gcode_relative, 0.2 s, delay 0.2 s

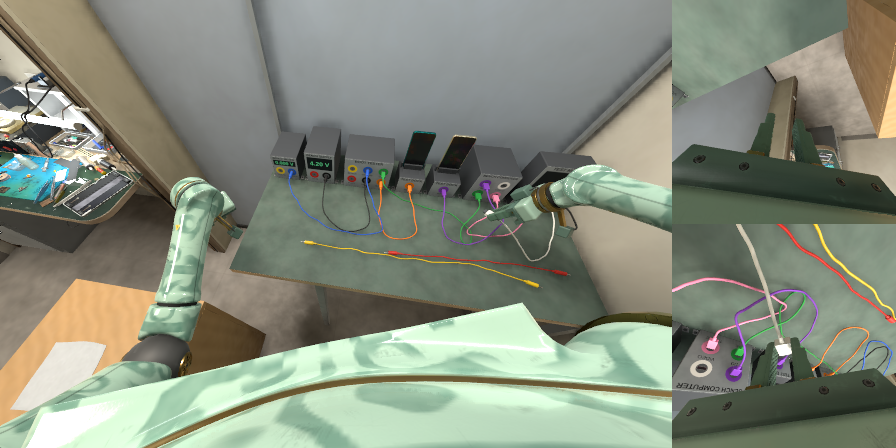R 394 -542 124, 36 19 -91, -46 89 0, 20. L 531 254 125, 44 24 -87, -51 86 -1, 26. Base. Head -11 57. Camera 107 -14 654, 54 -10 -84, -19 -98 0

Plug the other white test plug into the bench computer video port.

T1 G91 G1 X13.0 Y-21.7 Z0.4 A-0.3 B-0.2 C-8.4 S0.0
